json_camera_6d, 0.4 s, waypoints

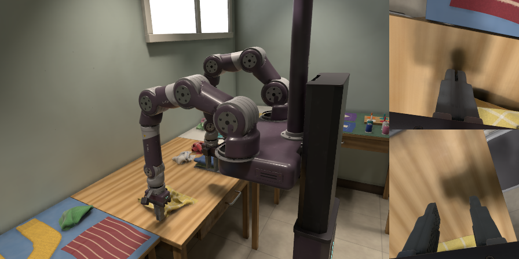R 90 187 1284, 7 94 33, 69 19 -69, 41. L -142 360 1069, 6 94 33, -84 -13 53, 2. Base. Camera 1485, -7 -94 -32
{"right": {"position": [0.090, 0.187, 1.284], "rotation": [0.716, -0.275, 0.642, 0.695, 0.190, -0.694], "gripper": 0.041}, "left": {"position": [-0.142, 0.360, 1.069], "rotation": [-0.538, 0.306, -0.785, -0.840, -0.128, 0.527], "gripper": 0.002}, "base": [0.000, 0.000, 0.000]}

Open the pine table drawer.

{"right": {"position": [0.005, 0.274, 1.201], "rotation": [0.587, -0.302, 0.751, 0.806, 0.138, -0.575], "gripper": 0.038}, "left": {"position": [-0.143, 0.360, 1.069], "rotation": [-0.539, 0.307, -0.784, -0.840, -0.128, 0.527], "gripper": 0.000}, "base": [0.000, 0.000, 0.000]}
